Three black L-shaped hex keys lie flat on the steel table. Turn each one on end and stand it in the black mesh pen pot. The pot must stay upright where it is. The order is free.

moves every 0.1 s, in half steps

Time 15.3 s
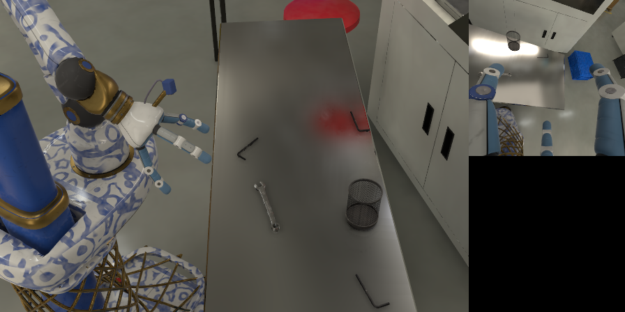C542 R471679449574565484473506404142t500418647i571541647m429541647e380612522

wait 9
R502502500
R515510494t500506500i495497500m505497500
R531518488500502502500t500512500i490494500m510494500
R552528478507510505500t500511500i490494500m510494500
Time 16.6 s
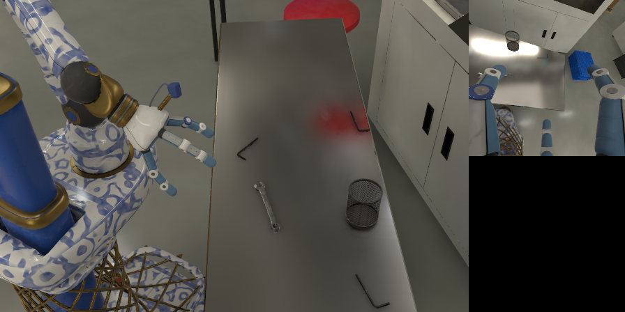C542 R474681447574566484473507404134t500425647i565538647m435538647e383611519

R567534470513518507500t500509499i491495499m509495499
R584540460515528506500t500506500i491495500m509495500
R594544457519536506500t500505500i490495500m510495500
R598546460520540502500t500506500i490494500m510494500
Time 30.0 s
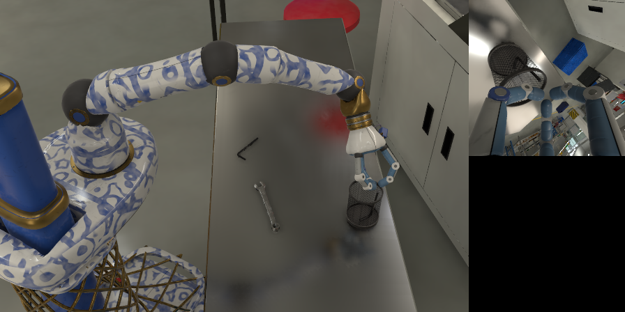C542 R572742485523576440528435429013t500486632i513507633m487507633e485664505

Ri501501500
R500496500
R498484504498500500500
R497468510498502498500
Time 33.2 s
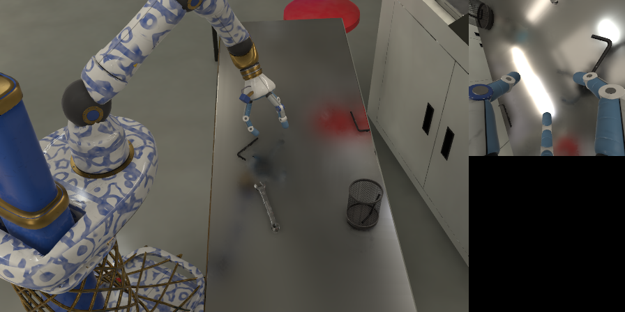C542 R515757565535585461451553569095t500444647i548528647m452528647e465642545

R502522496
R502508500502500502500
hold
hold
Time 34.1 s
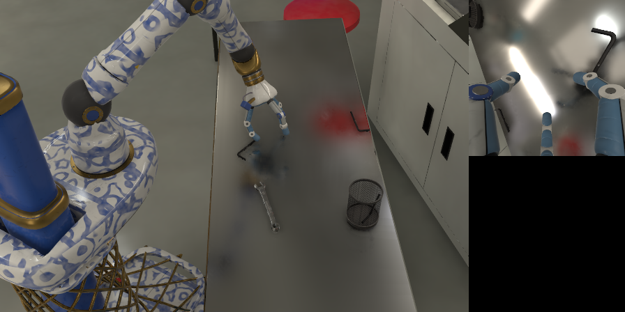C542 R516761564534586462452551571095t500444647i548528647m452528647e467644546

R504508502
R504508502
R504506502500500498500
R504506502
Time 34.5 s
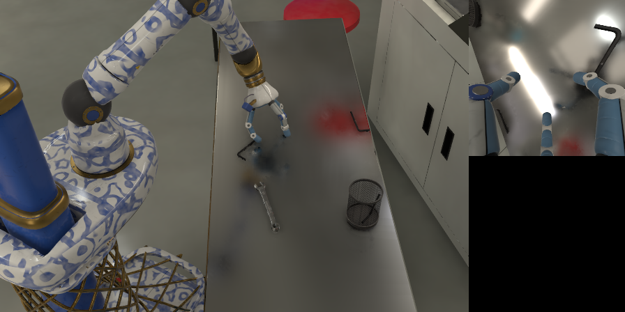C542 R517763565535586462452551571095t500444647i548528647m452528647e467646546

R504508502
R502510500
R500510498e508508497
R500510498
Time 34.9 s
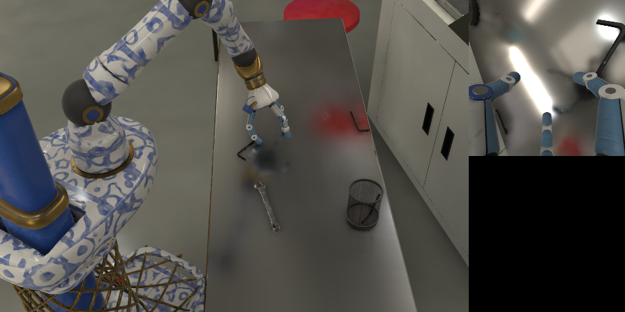C542 R518765565535585462452552571095t500444647i548528647m452528647e468647547

R500512500
R500498500
Ri501503501
hold
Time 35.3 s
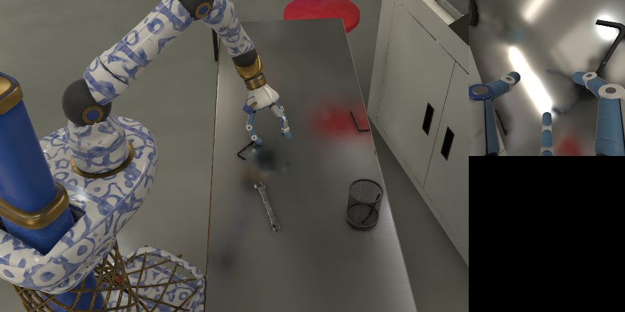C542 R518765565534586462452551571094t500444647i548527646m452528647e469648546

hold
hold
Ri501502500
R491500509
R473498527
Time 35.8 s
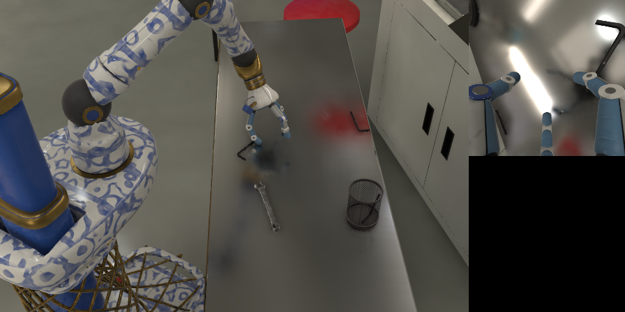C542 R517765565535586462452551571095t500444647i548527647m452528647e468647547

R452498538i502502500
R437498534i501501500
R428500521
R420500507i500499500
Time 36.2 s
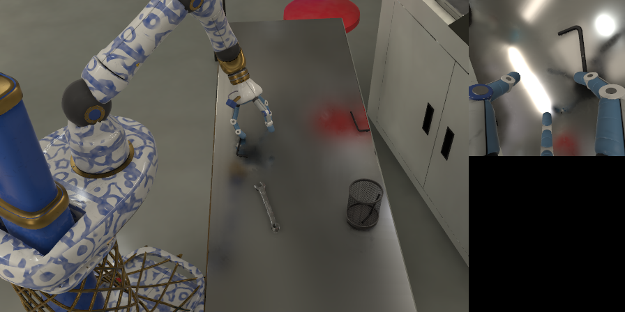C542 R504765572535585462452551571096t500444647i549529647m452528647e463645552

R425498495
R436500483
R452494482
R467482490
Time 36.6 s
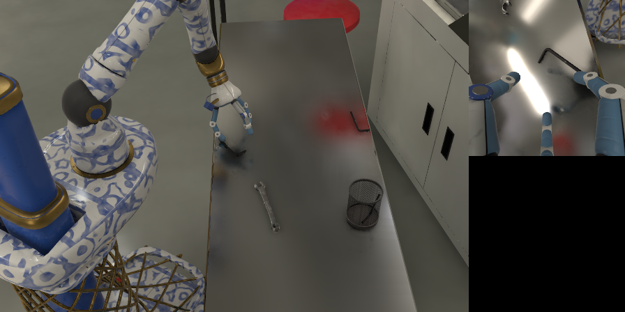C542 R490764570536585462452551571095t500444647i549528647m452528647e458640554

R473480495500500504500t500505500i495498500m505497500
R470496498503496508500t500511500i490495500m509494500
R465508496503492512500i490494500m510494499
R463510496503490512500t500510496i490494495m510494494
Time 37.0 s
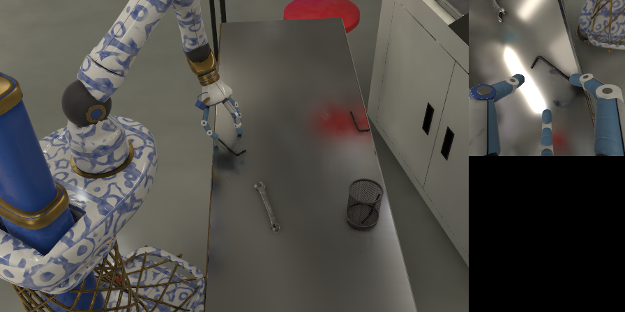C542 R484763569533587464449549571081t500451647i543525647m458524647e456637552

R463510496505490511500t500510492i490494490m510494489
R461510496505492511500t500511488i489494487m511494488
R471508497503494510500t500512490i490494491m510495492e507498489
R488504499t500509494i490495495m509495496
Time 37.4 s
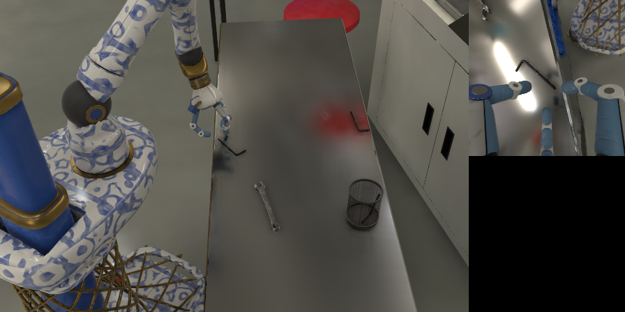C542 R476765569528591470440541568047t500467635i528516634m473516634e456636551

Ri491495498m508495498
Rt500503499i495497499m505497499
Rt500503499i497498500
Rt500505499
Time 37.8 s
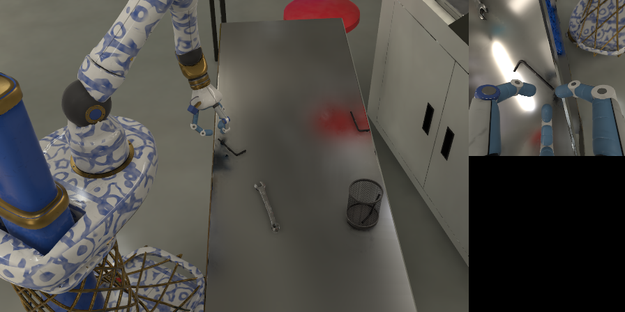C542 R475765569528591470439541568032t500473633i520512632m480511632e456636550

Rt500500499i496498499m504498499
R500500498t500503500i498499500m502499500
R502504496500498500500t500501500i499499499m501499499
R504506496500496500500t500504499i496498498m503498498
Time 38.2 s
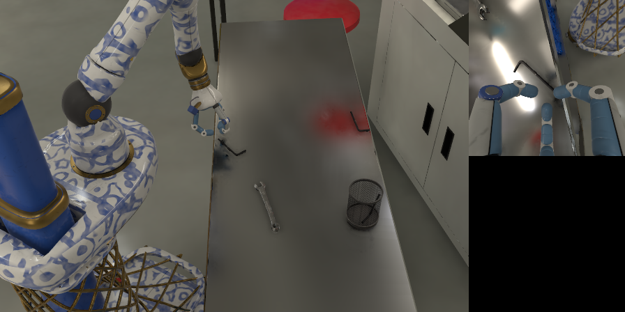C542 R475766568528591470439541568026t500477632i517510632m482510632e456636550

R504508496500496500500t500503500i500500501m500500501
R504508496t500502500i498499500m502499500
R504506496500496500500t500501501i502501501m499501501
R503506494
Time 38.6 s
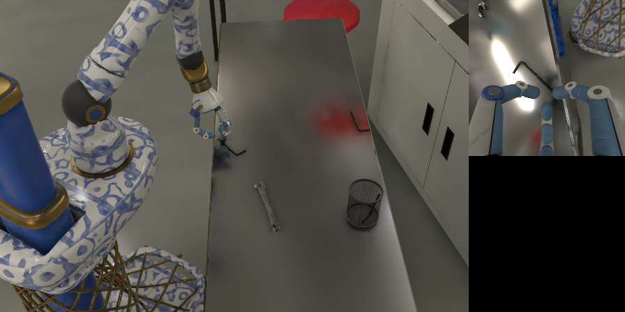C542 R476767567528591471437541566022t500479632i516509632m484509632e457637551

R503508494500496502500
R504508496
R504508496500498500500
R503506494500496500500
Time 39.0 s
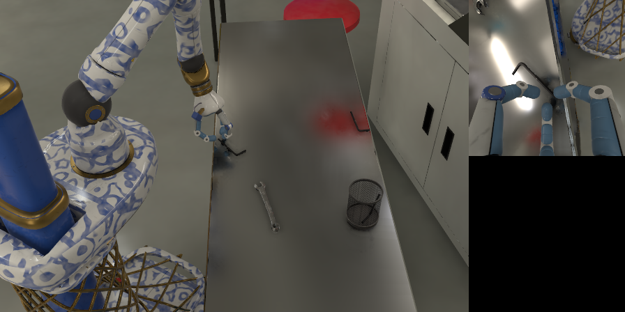C542 R477769566528591471435541565024t500480633i518510632m483510632e458638551

R503506494
R504508496502498500500
R502508498
R500508498
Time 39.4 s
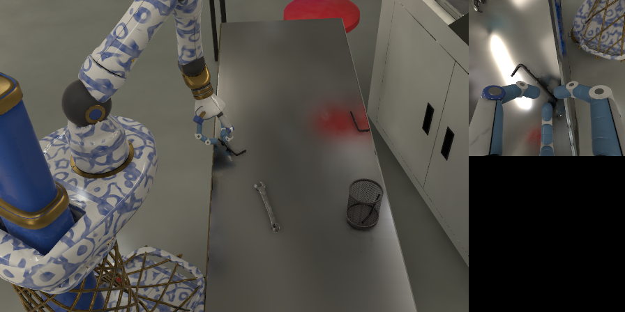C542 R478771565529592472434540564024t500480633i518510633m483510632e458639551

R500508500
R500510500
R500510500
R500498500
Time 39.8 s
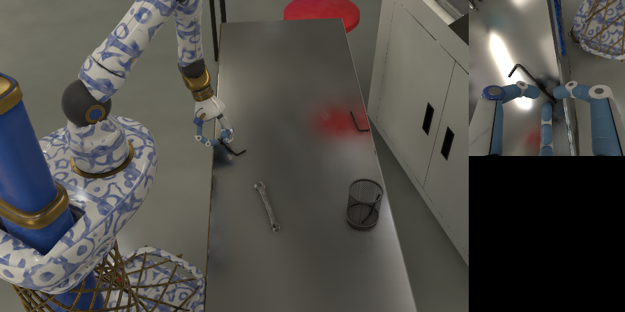C542 R478772565529592473434540564023t500480633i517509631m483509631e459640552

Rm500501502
Ri500501501
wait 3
R500502498t500504500i497498500m503498500
R500504498t500505500i496498500m504498500
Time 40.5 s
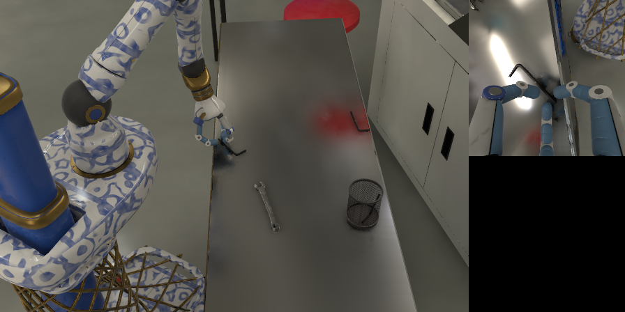C542 R478772565529592472434540564022t500481633i517510632m484509632e459639552

R500504500t500505500i496498500m504498500
R500504500t500504500i496498500m504498500
R500506500t500504500i496498501m504498501
Rt500504500i496498501m504499501
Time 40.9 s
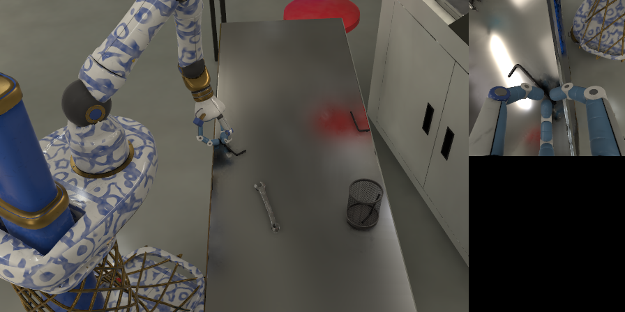C542 R477773565529592472434540564009t500487633i511506631m489505632e459640552

Rt500504500i497499501m504499501
Rt500505500i496499501m504499501
Rt500505500i500501501m500501501
Rt500505500
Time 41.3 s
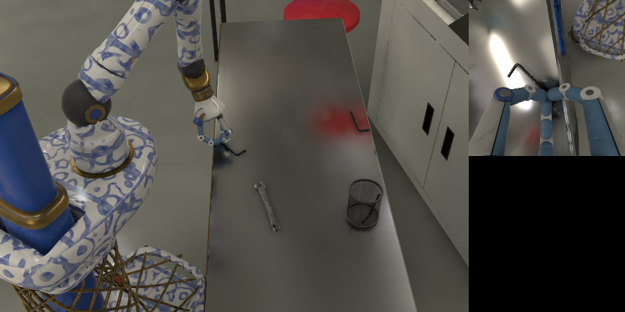C542 R477772565529592473434540564003t500492633i510505633m491504633e459640552

Rt500501499i497500498m503500498
Rt500502498i494497496m506497496
Rt500504497i491495494m509495494
Rt500505496i490495493m510495493
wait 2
R504486498498500498500
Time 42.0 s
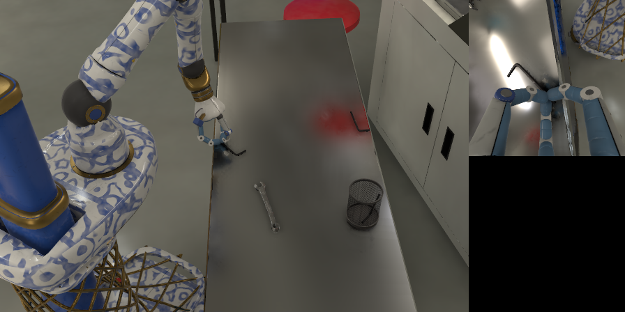C542 R477773565529592473434540564001t500494630i510504632m491503632e459640552

R508464497496498498500
R514444498489488495500
R524436497479476492500
R534434496467464492500i491496494
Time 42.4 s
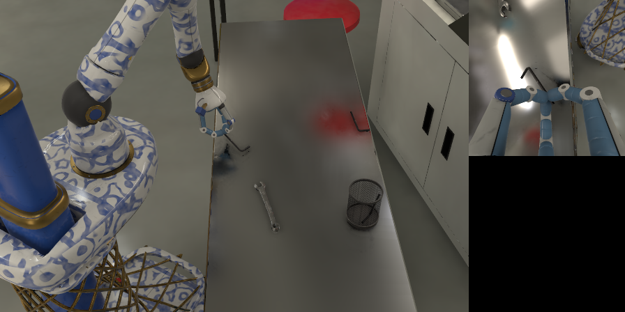C542 R481762565535588468430547554000t500494631i509504632m491503632e454634549

R541434493459454493500
R549440490455448495500
R553446486455448497500
R556450483454448501500
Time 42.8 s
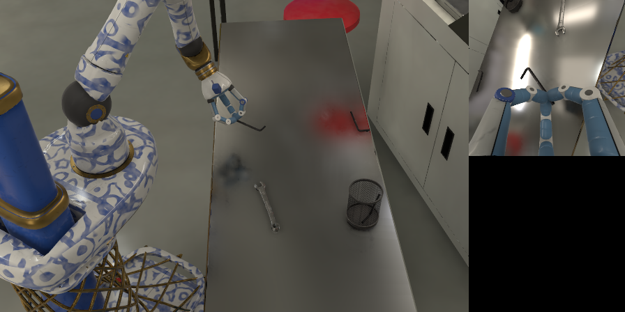C542 R491748562551575458420559509000t500494631i509504632m491503632e450631549

R560454479454450505500
R563458474455450511500e505490475
R565460470458448517500
R565464466460450521500
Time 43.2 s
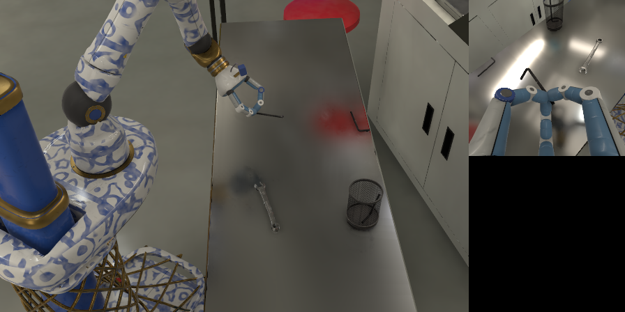C542 R505739557561566457421547459000t500494631i509504632m491503632e451628544

R564468464460450523500
R566470460460450523500
R565472456460450521500
R563476452460450519500
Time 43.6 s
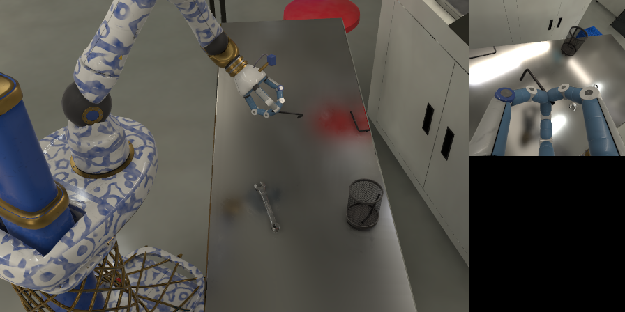C542 R520732548566564460438515423000t500494631i509504632m491503632e450625536

R561478451458452519500
R560480447458452519500
R560482445458450519500
R558484441456450517500
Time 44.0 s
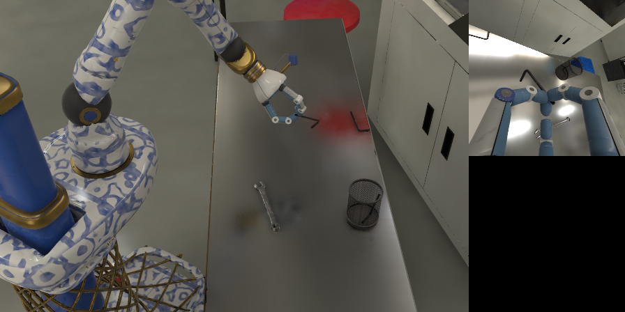C542 R533728537570562465470480407000t500494631i509504632m491503632e451623530

R555486439456452517500
R555488437455452515500
R553488433455452515500
R548492432453454516500e512502468
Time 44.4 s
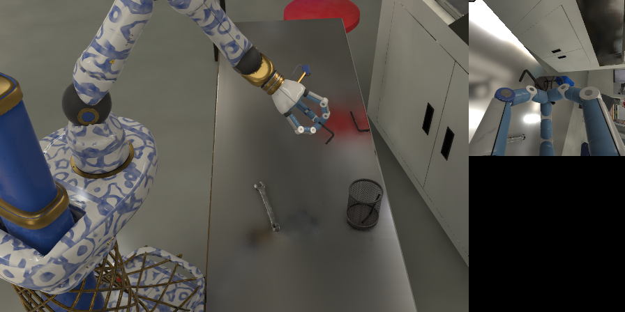C542 R544725525574560469503451413000t500494631i508503632m492503632e452623525

R546492432453454516500
R544494430453454516500
R540496431453454516500
R538498431454452518500
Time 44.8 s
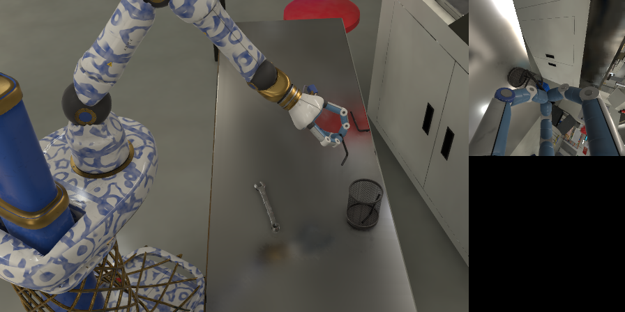C542 R555724508577559474540425447000t500494631i508503632m492503632e455624519

R534500434456452517500
R525502443459458515500
R521506453465464512500
R514508468475474509500
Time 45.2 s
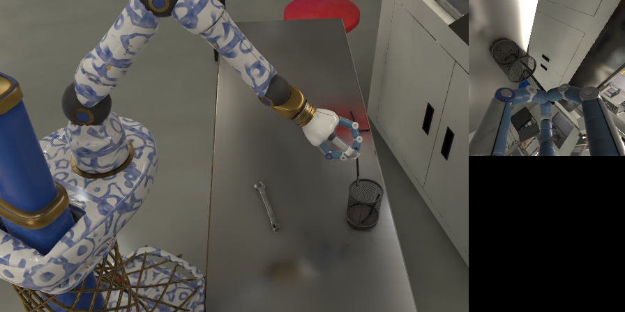C542 R562724495577561480560421489000t500494631i508503632m491503632e459627513

R510512479487484506500
R503508490494492503500
hold
hold
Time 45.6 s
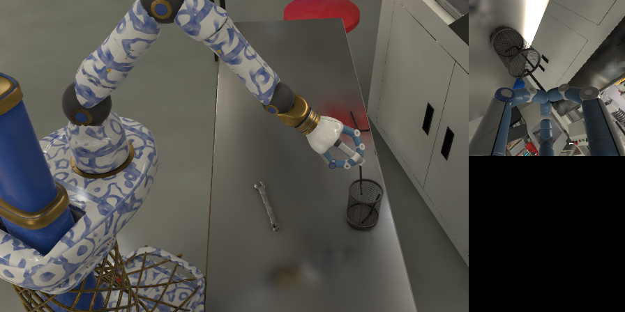C542 R563726492576562482563422499000t500494631i509504632m491503632e460628510

hold
R504518504512500503500
R507538505523500505500
R506552501517500504500
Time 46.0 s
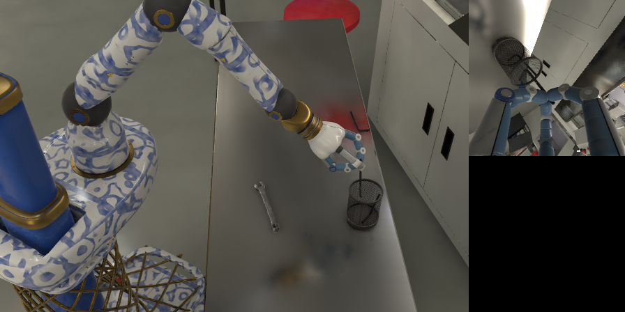C542 R564732493575565488564424491000t500494631i509504632m491503632e462630505

R502556502
R500550502m509495493
R500536500502500500500
R500524500
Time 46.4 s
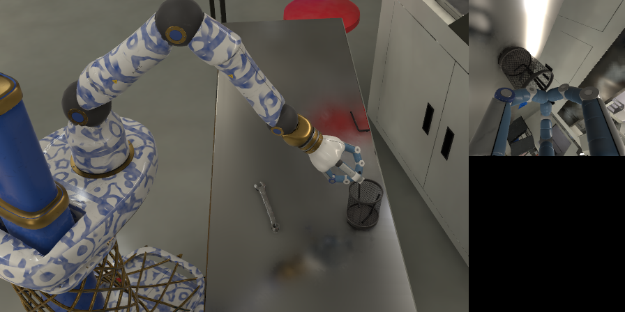C542 R564741493575565489565424490000t500494631i509503632m491503632e467636501

R500512502t500503498i493498495m507496495
Rt500501499i497499498m503499498
Rt500499500i501500500m499500500
Ri501501500m499501500
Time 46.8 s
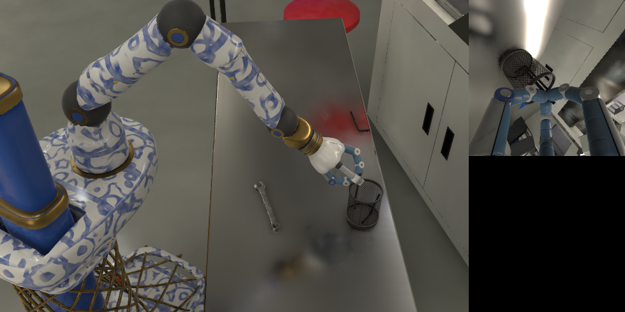C542 R564742493575565489565424490001t500493631i509504632m491503632e468637500

Rt500493501i505503500m495503500
Rt500492501i505504500m495504500
hold
hold
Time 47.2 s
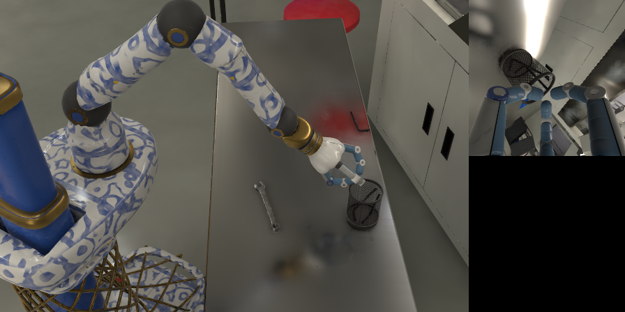C542 R564742494575565489565424490014t500485632i514507632m486507632e468637500

Ri500501500m500501500
hold
R500496500
R504482502
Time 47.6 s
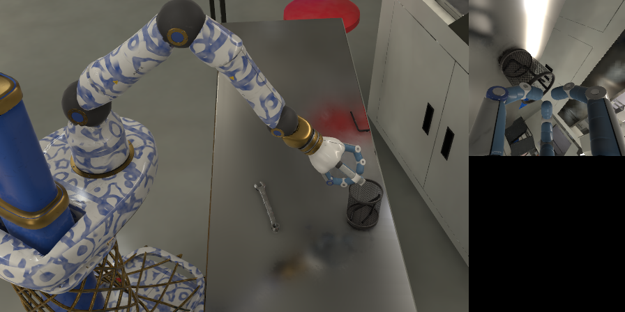C542 R564742493575565489565424490015t500485632i514508632m486508632e468637500

R509466507502500498500
R522460520513508492500
R540462534527518487500t500497500i503501500m497502500
R552472550540524483500t500493500i505503500m495503500
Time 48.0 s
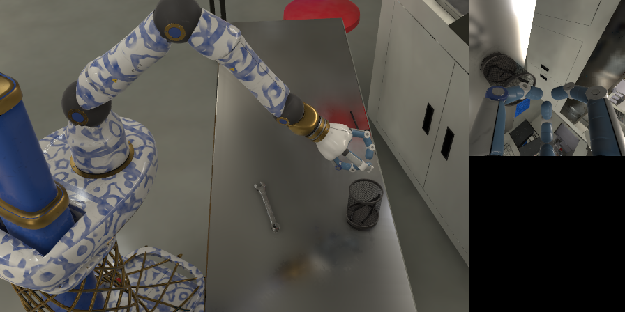C542 R571733499578562491558423474018t500483632i515509632m485509632e466635502

R555482560548528480500t500497500i502501500m498501500
R554492566552530480500t500494500i505503500m495503500
R551498575556528483500t500490501i509505500m491505500e530542480
R548504581559526487500t500486504i513508505m487508505
